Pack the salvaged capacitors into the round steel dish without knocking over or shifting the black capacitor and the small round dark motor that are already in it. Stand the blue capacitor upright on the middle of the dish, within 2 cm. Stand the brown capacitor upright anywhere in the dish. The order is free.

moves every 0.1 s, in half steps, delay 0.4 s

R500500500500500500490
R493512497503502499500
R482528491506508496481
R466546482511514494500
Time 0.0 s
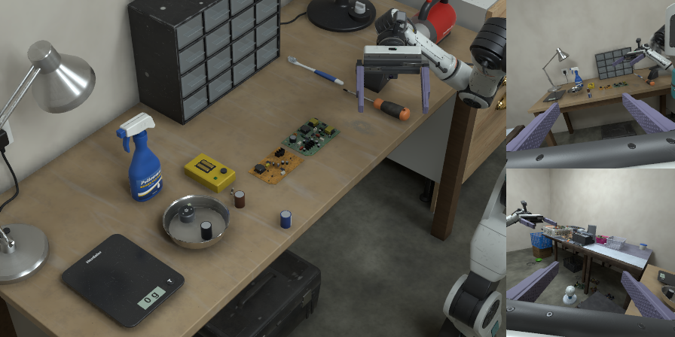C543 R572790612492518402400503509128e637824675 L630785504422513561562507578128e739812498

R452562474519520490490
R445564471524524488500
R445556471524526488491
R443548470524526488500
R443540470525526486491
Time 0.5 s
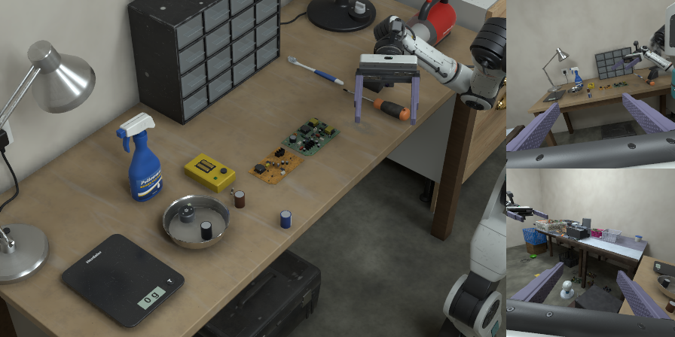C543 R567798609485525404402506517100e638825674 L630785504422513561562507578128e739812498

R442532472524526488500
R440526472524528488490
R441520470524528488500
R441514470522526487490e392480500
R438512471522526487500
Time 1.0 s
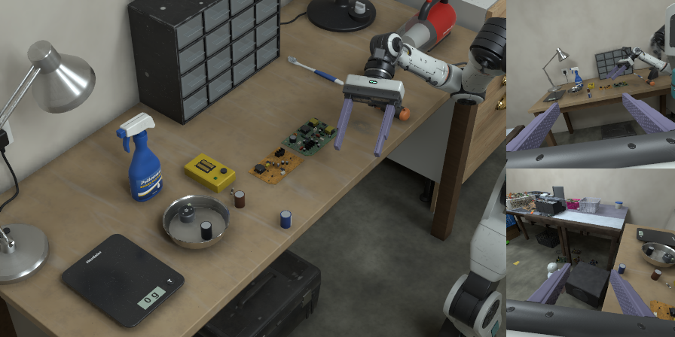C543 R551812601469548418410511541081e631823677 L630785504422513561562507578128e739812498

R439510469524526488491
R437510468524526488500
R433510464524526488500
R434518465522524489500
R437528468519522490500
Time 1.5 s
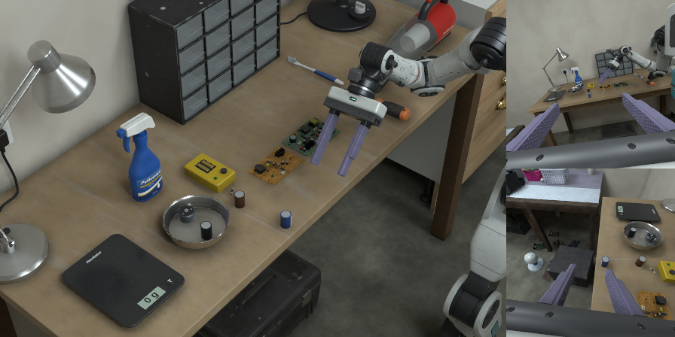C543 R535817592458569441424509564052e604818679 L630785504422513561562507578128e739812498

R453532477513516494500
R475528488505506498500
R492520493
R497510497500500500500
hold
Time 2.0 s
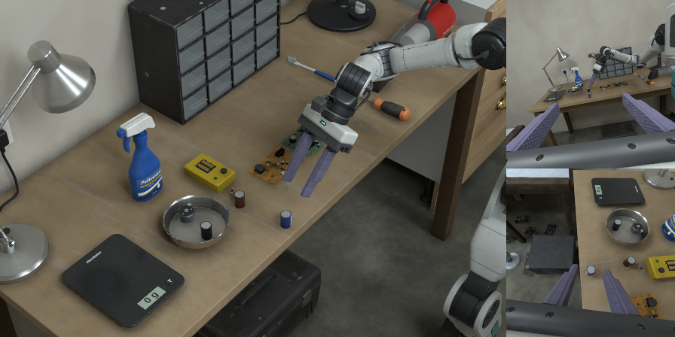C543 R517822584455583467442500581052e573800670 L630785503422513561562507578128e739812498

hold
R503502499
R499516497498500499500
R493532495498500499494
R490550492
R489560491500500500488e516528493
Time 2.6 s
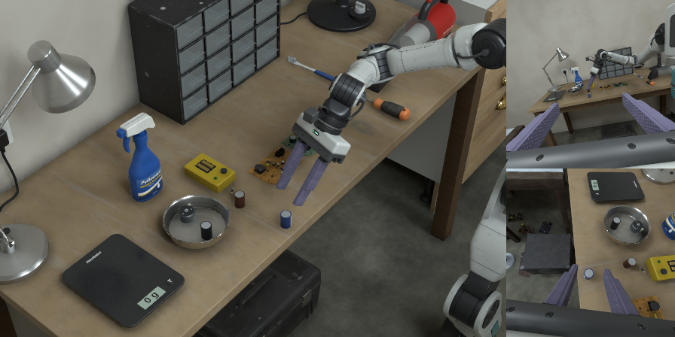C543 R515826582455584469443499582052e570799667 L630785503422513561562507578128e739812498

R490550492
R493530495
R496512499
hold
R501500498
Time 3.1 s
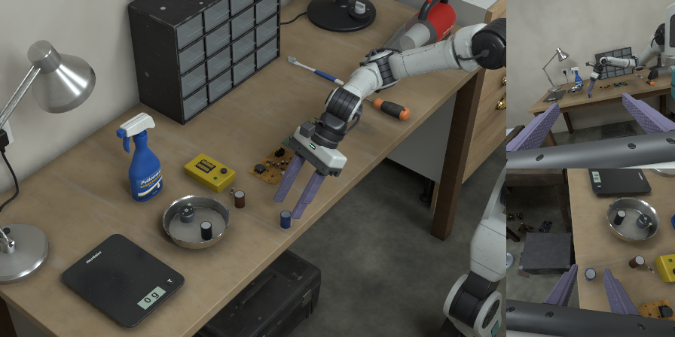C543 R513836581456584469443500582051e573803666 L630785504422513561562507578128e739812498

R501500498500498500479
hold
hold
hold
hold
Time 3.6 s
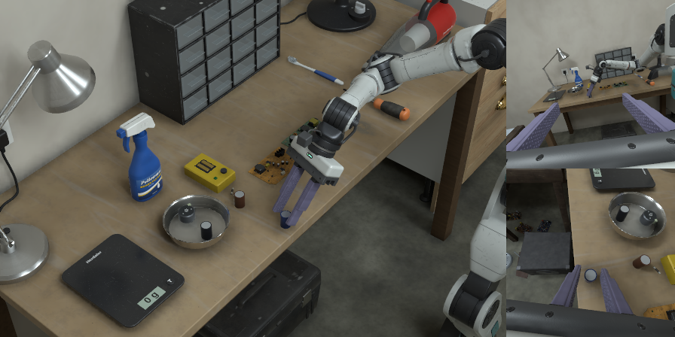C543 R512841580455584469443500582040e574805666 L630785504422513561562507578128e739812498

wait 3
R500482500
R497462501500504500500
R491436501500514500500
R482420501500524500500
R463430500500532500500
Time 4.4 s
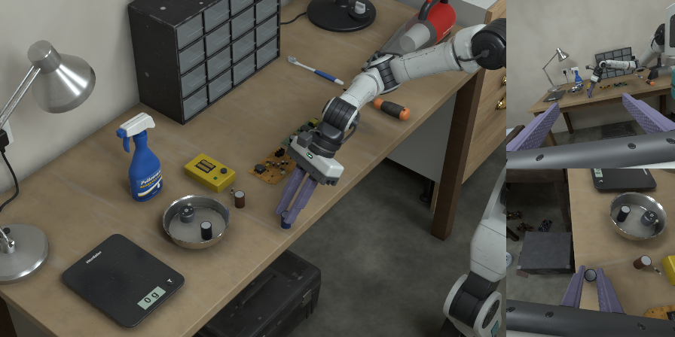C543 R512840580456584468442500582024e574805666 L630785503422513561562507578128e739812498

R442450498500536500500
R433474495498536499500e467478443
R431490494500534500500e469468455
R431498496499534502500e472466458
R430500498499536502500e475468455
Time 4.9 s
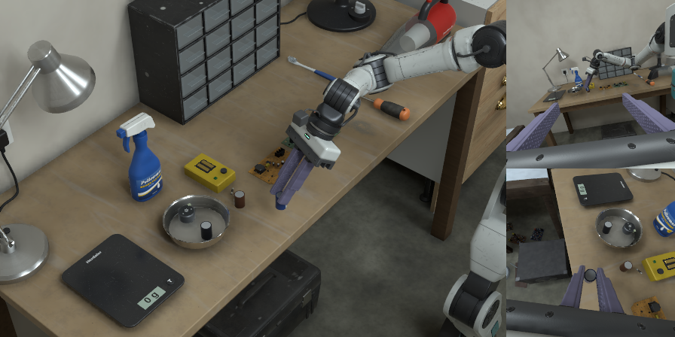C543 R507824580451584476457500590024e567800659 L630785504422513561562507578128e739812498

R431500496499536502500e477466450
R431500496499534502500e478464443
R427502494499534502500e481460436
R425504493499534502500e484456427
R427508494499530502500e488454422
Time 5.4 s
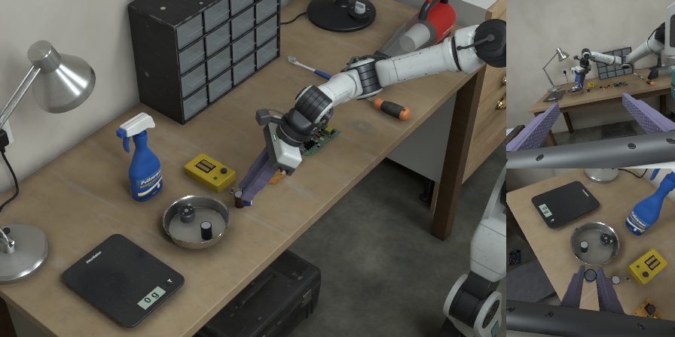C543 R488821579447584494490500600024e558792644 L630785504422513561562507578128e739812498

R434514493499524502500e495454422
R453518494499516502500e502468441
R475520497499508502500e505486467
R492516499e502498490
hold
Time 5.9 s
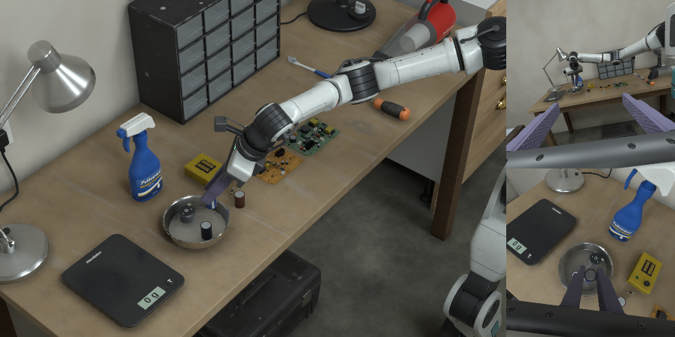C543 R468821578448584512523500597024e553780624 L630785503422513561562507578128e739812498

hold
hold
R499518497
R499534497e503504503
R499542497499498502500
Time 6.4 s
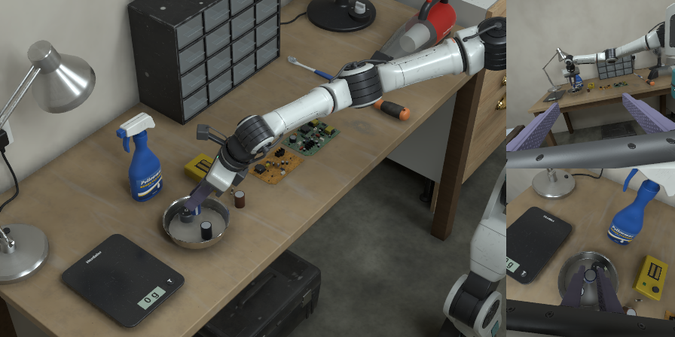C543 R462825577448584516531501595024e553775615 L630785503422513561562507578128e739812498

R498540499
R500534500500500500500
R500524500
R501516498
R502510501
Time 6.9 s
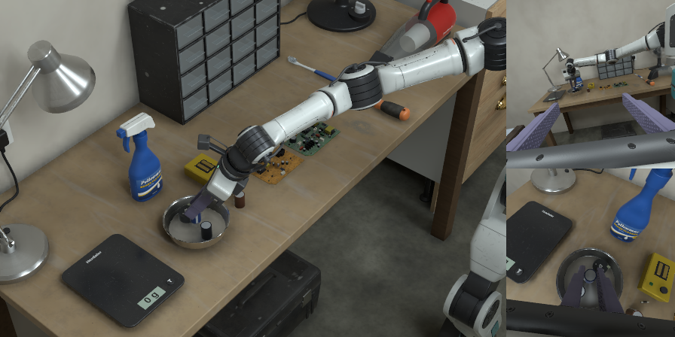C543 R462832577448584516530501595024e553777616 L630785504422513561562507578128e739812498

R499506502
R499504502
hold
hold
R500504500500500500510
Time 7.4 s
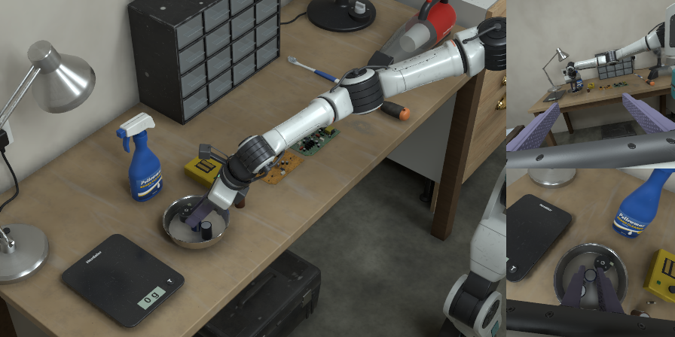C543 R462837577448584516530501595024e554779615 L630785504422513561562507578128e739812498

hold
hold
hold
hold
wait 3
R499482502
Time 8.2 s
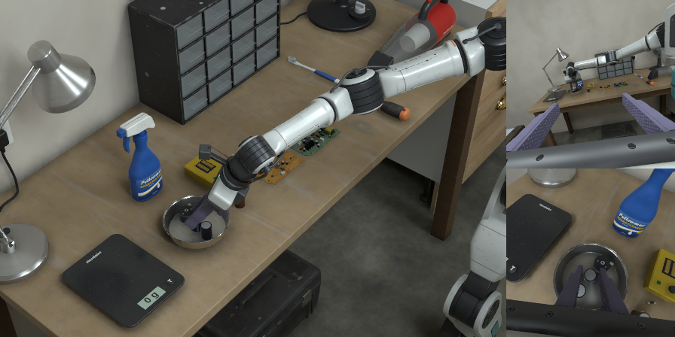C543 R462837577448584516530501595034e554779615 L630785503422513561562507578128e739812498

R501458503
R506430502501496498500
R512418507499492497509
R530446523500486496500
R549484539500480496500
R562510549500474494513
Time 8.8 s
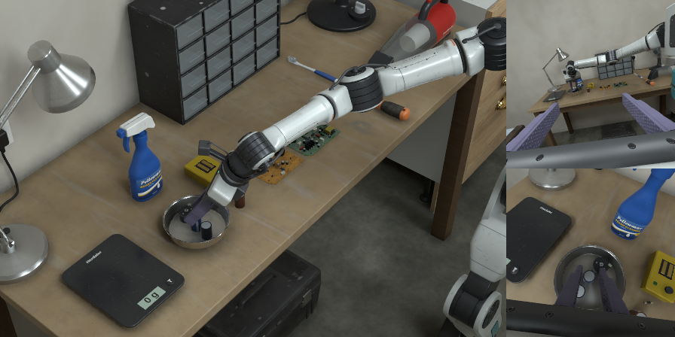C543 R462833577447584516530501595034e554778616 L630785504422513561562507578128e739812498

R573524555499470491500
R576530557499470491500
R570530552499472491500
R559526541501478492500
R541518527500488494500
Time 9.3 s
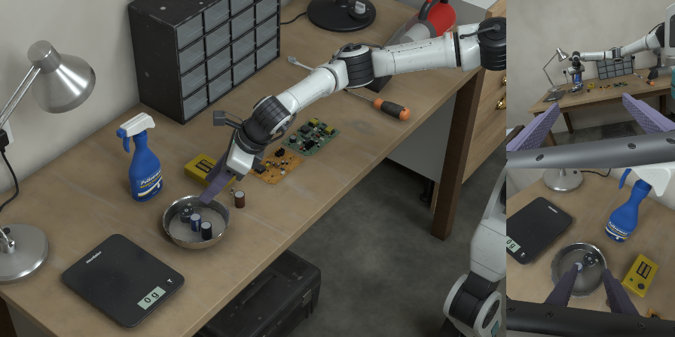C543 R472822585448585507515500599053e552777638 L630785504422513561562507578128e738812498

R524512516500494496500
R510506508
hold
R501500498500500500500
R501500498
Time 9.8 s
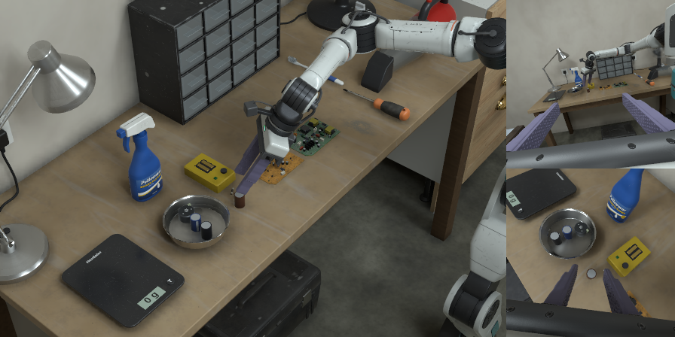C543 R489829597453588497493500600053e558773664 L630785504422513561562507578128e738812498

hold
R497508501
R494524500
R490540498500500500494
R487556499
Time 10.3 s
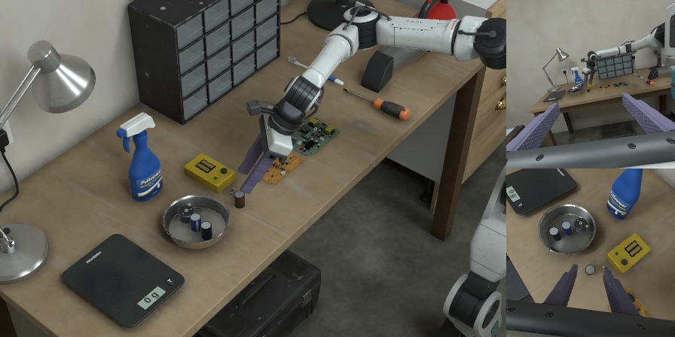C543 R490829598453588496491500600053e559772666 L630785504422513561562507578128e739812498

R487556499500500500488
R490542498
R494522500
R498508499
hold
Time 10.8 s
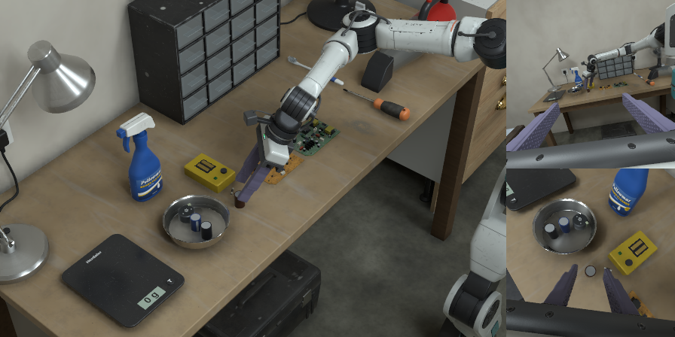C543 R488838598453588496491500600046e559774664 L630785503422513561562507578128e739812498

hold
R500500500500500500479
hold
hold
hold
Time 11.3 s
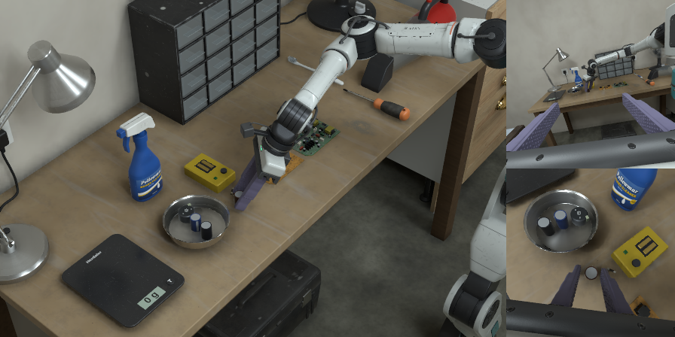C543 R486844597453588496491500600041e558777663 L630785503422513561562507578128e739812498

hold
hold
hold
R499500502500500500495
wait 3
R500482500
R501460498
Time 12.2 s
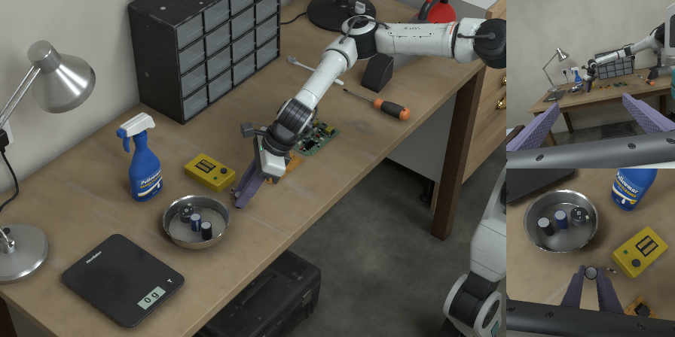C543 R486844598453588496491500600023e558777663 L630785504422513561562507578128e739812498

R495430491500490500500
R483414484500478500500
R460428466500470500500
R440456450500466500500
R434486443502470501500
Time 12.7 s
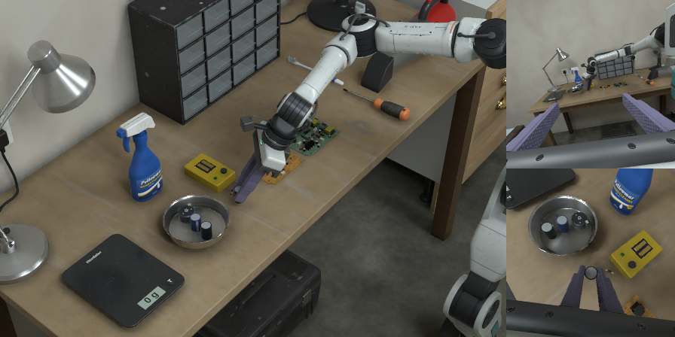C543 R486838597453588495490500600024e558775664 L630785504422513561562507578128e739812498

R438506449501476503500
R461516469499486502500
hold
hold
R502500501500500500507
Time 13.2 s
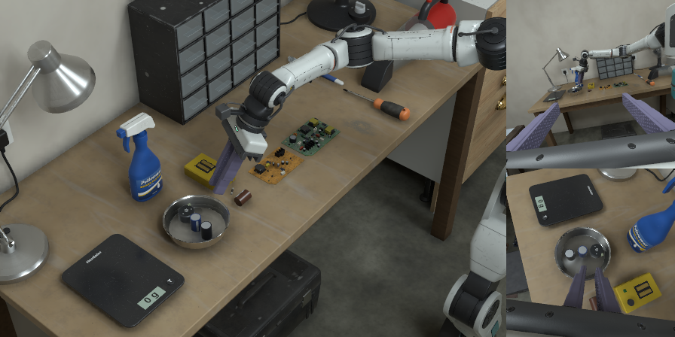C543 R473825586458589483463500593019e554776652 L630785504422513561562507578128e739812498

R510500508499496502500
R520498521496492505514
R533496535491486511500
R543494539490478515508
R547496538488474514500
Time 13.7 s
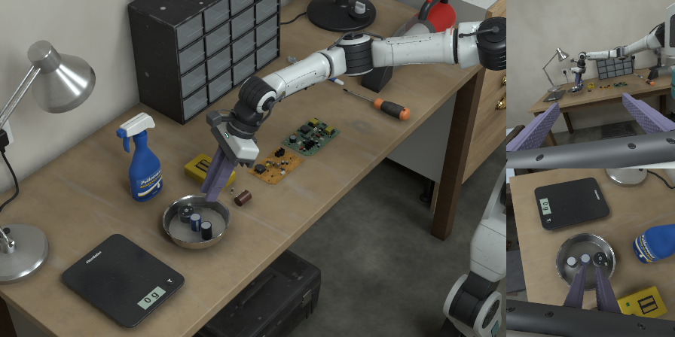C543 R470826583458589481459501591019e553777646 L630785503422513561562507578128e739812498

R545498538487474516500
R543500537487474516500
R546504536488474514500
R544510535488478513500
R539516533490480513500
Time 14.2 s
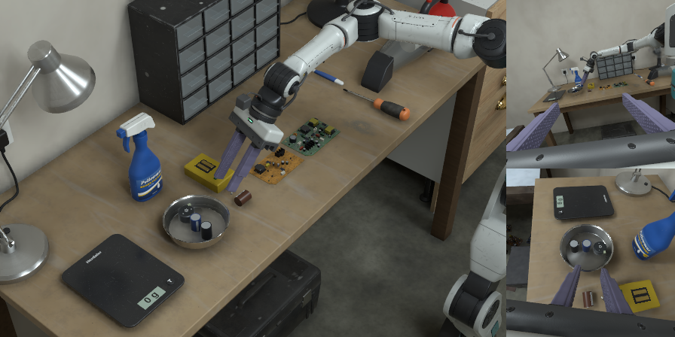C543 R480825593452581465443502582040e561769670 L630785503422513561562507578128e739812498

R525518523494486510500
R513516512496494505500
R506510502
hold
hold
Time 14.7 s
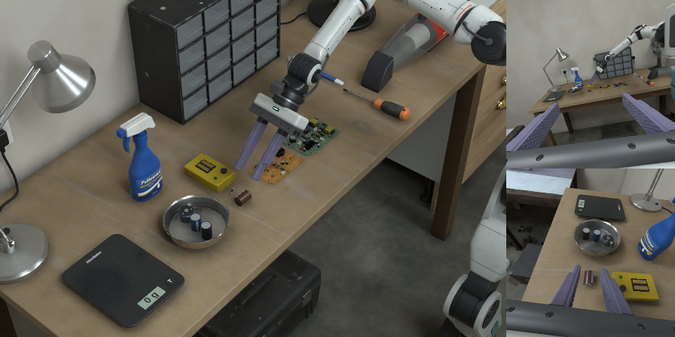C543 R492828603451569448427500569040e573748685 L630785504422513561562507578128e738812498

R497510497
R496524494
R493540491
R489548491
R490548492
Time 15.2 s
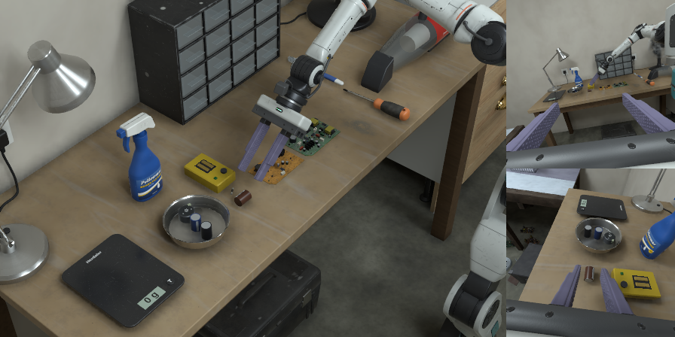C543 R493830604450568446426500568040e574747685 L630785504422513561562507578128e739812498

R494538493
R495526496
R496516499500498500500
R498508499
hold
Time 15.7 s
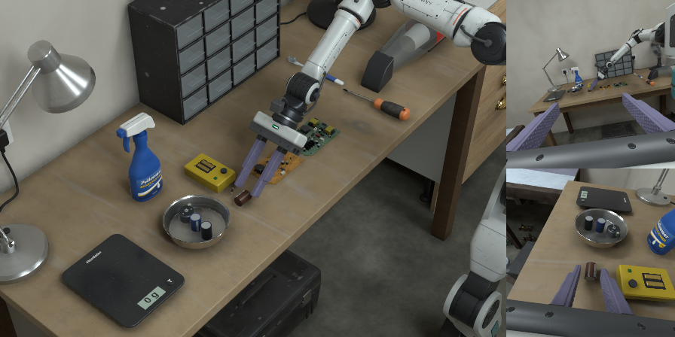C543 R491841601451568446426500567040e569754682 L630785504422513561562507578128e739812498

hold
R500500500500500500479
hold
hold
hold
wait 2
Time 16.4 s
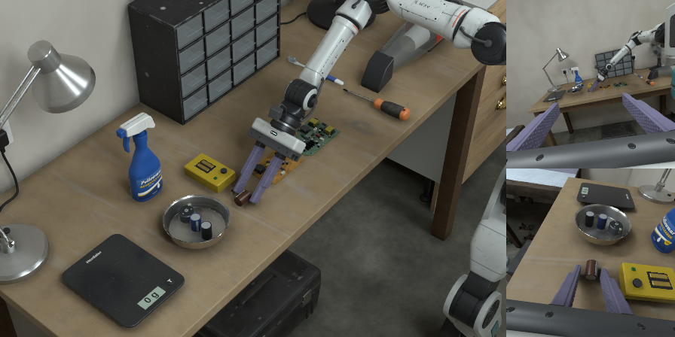C543 R490844601451568445426500567040e568757681 L630785503422513561562507578128e739812498

R500500500500500500495
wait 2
R500482500
R500462500501502498500
R500444500498506495500
R501436498492510493500
R499436497487514488500
R500446500485520483500
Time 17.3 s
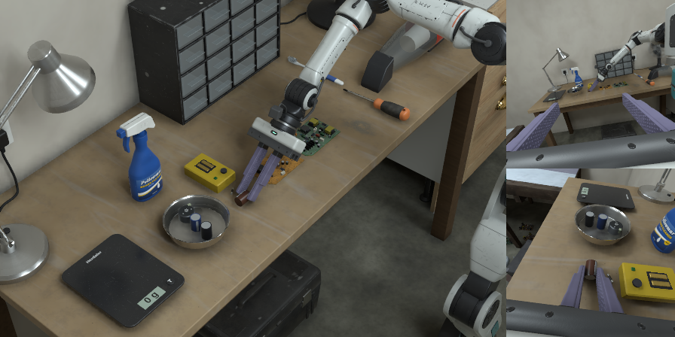C543 R490843601451568445426500567023e568756682 L630785504422513561562507578128e739812498

R500462500484524481500e510492508
R500476500480526479500
R501488498474534472500
R500496500467544465500
R500500500460556456500
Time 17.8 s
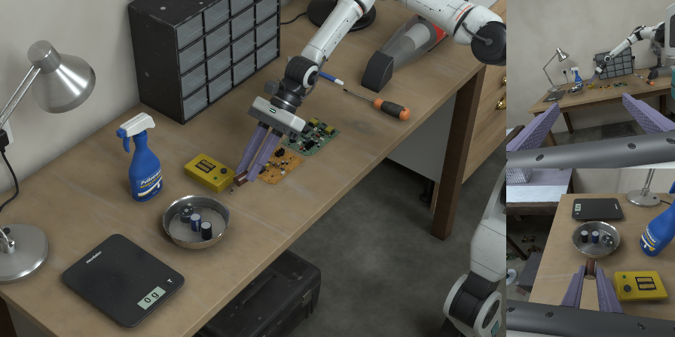C543 R490827601451568446435513575023e572749684 L630785504422513561562507578128e739812498

R500502500456564450500
R498500499451570446500
R500500500448572442500
R499500502448574442500
R499500502449574440500
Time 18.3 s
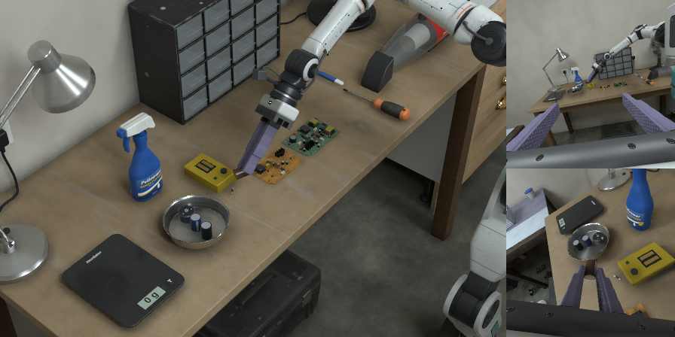C543 R490824601451568445476550583023e573748685 L630785504422513561562507578128e739812498

R501500498448572442500e500500500
R500500500448572442500
R500500500452566448500
R498500499460556456500
R490500487471542465500
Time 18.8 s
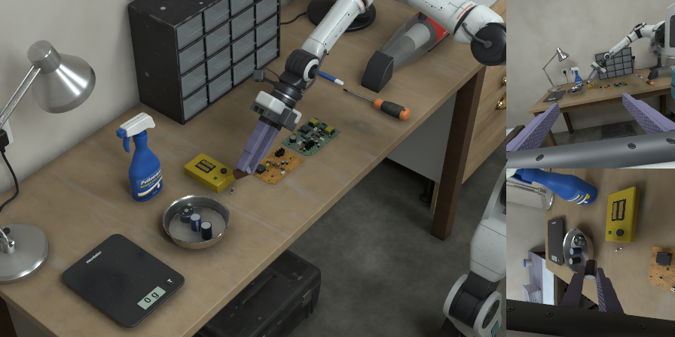C543 R490824601451568446558572538023e572745684 L630785504422513561562507578128e739812498

R477500478481530473500
R461502463486524477500
R450502452486524477500
R444504447486524477500
R443504449487524480500
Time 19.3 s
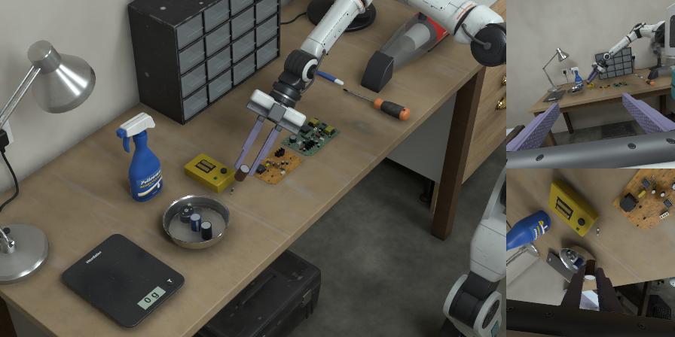C543 R489824599451569446587539471023e571746683 L630785504422513561562507578128e739812498

R453506455489524480500
R463506463490522483500
R476508475494516489500
R486508486496510494500
R494504493497504497500
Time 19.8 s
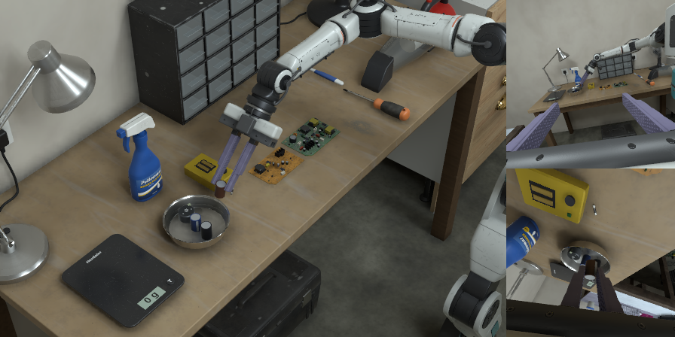C543 R476825587456572447584513447023e562772672 L630785504422513561562507578128e739812498

hold
hold
hold
R500514500
R500530500
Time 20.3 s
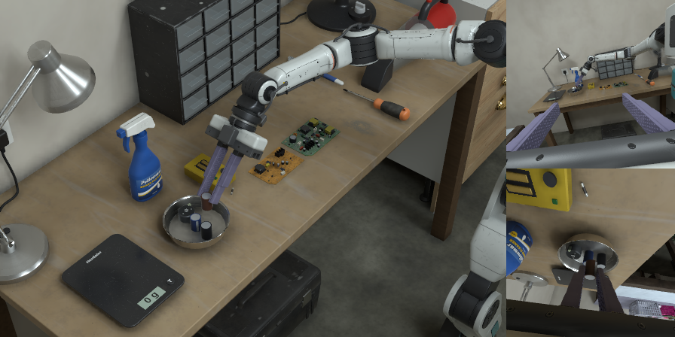C543 R470827581457574448577500436023e559781661 L630785503422513561562507578128e739812498

R500540500497502501500
R499540502
R502532501500500500500
R500524500
R500518500
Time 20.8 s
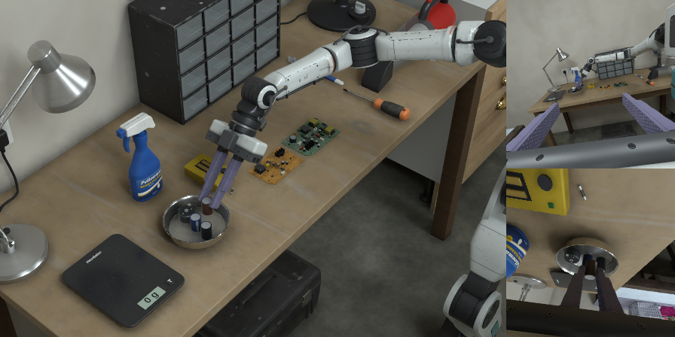C543 R470831581457573448577500436023e559782661 L630785503422513561562507578128e739812498

R500512500
hold
hold
hold
R500502500500500500510
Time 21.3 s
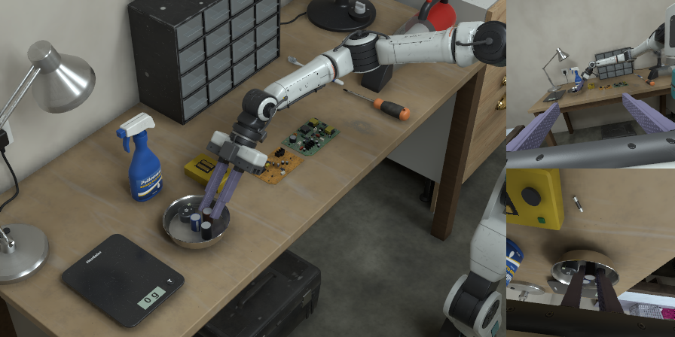C543 R470838581456573448577500436023e560785661 L630785504422513561562507578128e739812498

hold
hold
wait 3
R500496500
R500484500
R499466502
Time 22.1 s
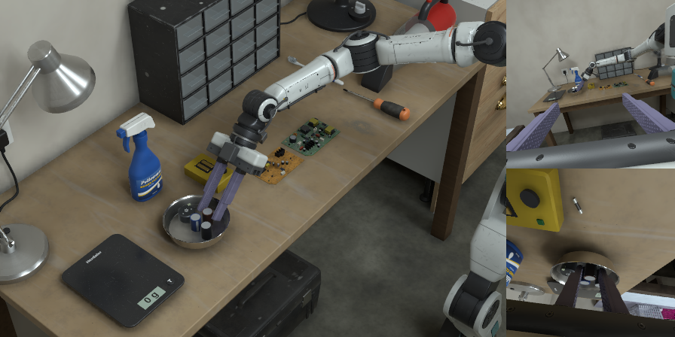C543 R470839581456573448577500436033e560785661 L630785504422513561562507578128e739812498

R502442501
R506426500500500500537
R509438504
R514462503
R517472500
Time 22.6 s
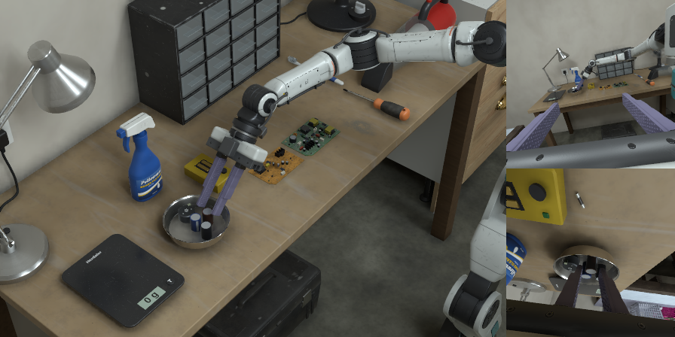C543 R470833581456573448577500436033e560784661 L630785504422513561562507578128e739812498

R519472501500498500500e507522503
R516470504e510550491
R520474508e512556486
R533462509e516564481
R543456515e518564477
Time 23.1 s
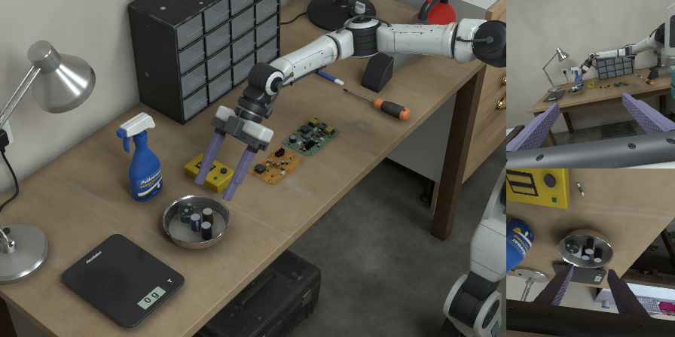C543 R473820581456573448577500436070e560778665 L630785504422513561562507578128e739812498

R537466515e515548480
R524478510e509528484
R512488503e502512490
hold
hold
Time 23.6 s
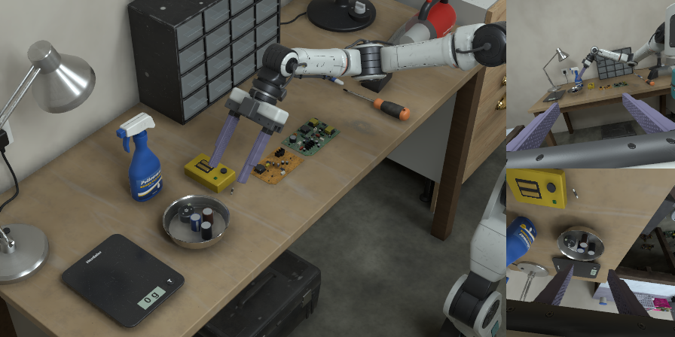C543 R482809584456573447577500436070e564793662 L630785504422513561562507578128e739812498

R500500500
hold
hold
hold
R500500500500502500500
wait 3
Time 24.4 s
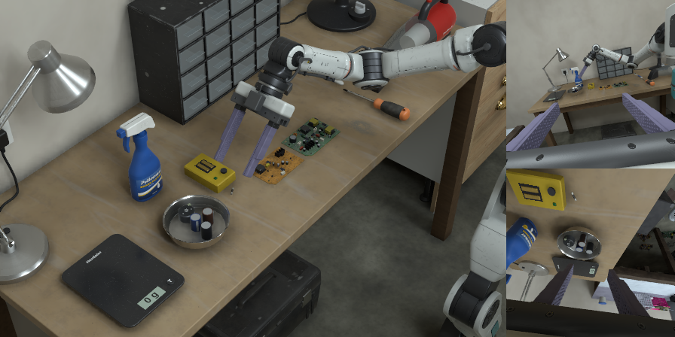C543 R484807585456573447577500436070e565797660 L630785504422513561562507578128e739812498

hold
hold
hold
hold
hold
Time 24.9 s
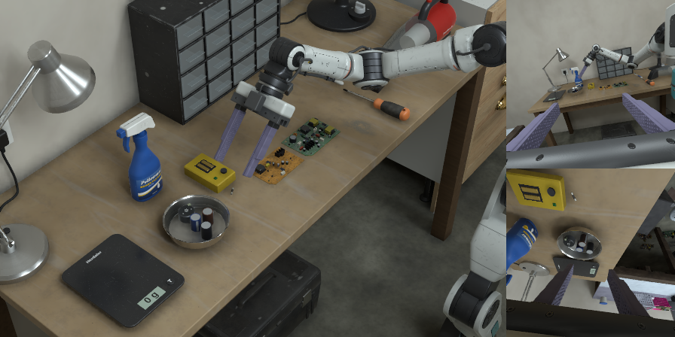C543 R484807585456573448576500435070e565797660 L630785504422513561562507578128e739812498

hold
hold
hold
hold
hold
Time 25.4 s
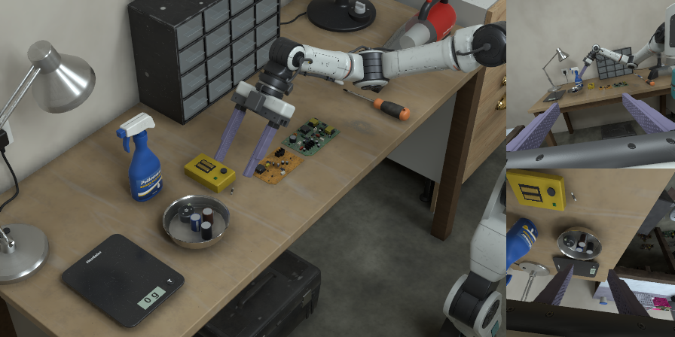C543 R484807585456573448576500436070e565797660 L630785503422513561562507578128e739812498

done
